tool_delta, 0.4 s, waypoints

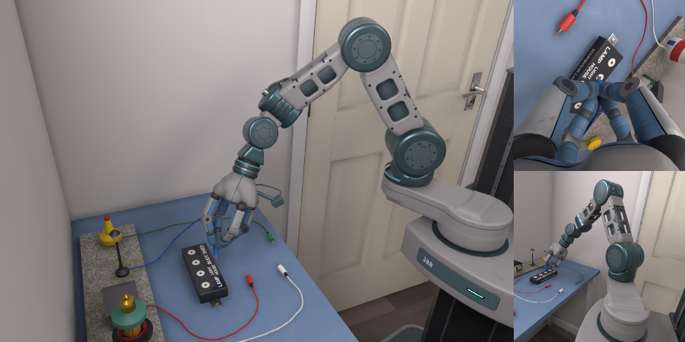R -78 596 751, -34 86 -38, -86 -45 -24, 4, tips 0 -10 157, 9 0 157, 0 13 157, -14 0 158. Camera 699, 1 48 87, 100 -1 0

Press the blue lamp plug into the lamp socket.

R531510516512486438496t500507496i487500493m500487493r513500494
